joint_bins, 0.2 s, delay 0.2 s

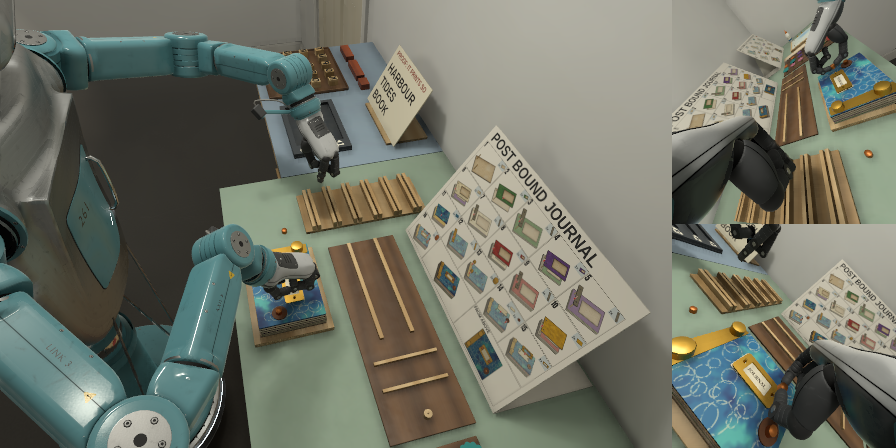R joints 77 54 -84 128 37 -73 69, 472 -175 65, 0 0 -100, 98 18 0, 2, tips 18 34 106, 18 58 107, 7 44 64. L joints 81 29 -69 84 80 -63 -13, 580 72 114, 0 0 -100, -47 88 0, 0, tips 21 -44 80, 18 -48 125, 6 -44 75. Torso joints 257. Base. Camera 425 -648 781, 17 65 -74, 97 -25 1

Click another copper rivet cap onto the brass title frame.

128 128 128 128 128 128 128 0 128 128 128 128 128 128 128 128 128 128 128 128 128 128 128 128 0 128 128 128 128 128 128 128 128 128 128 128 128 128
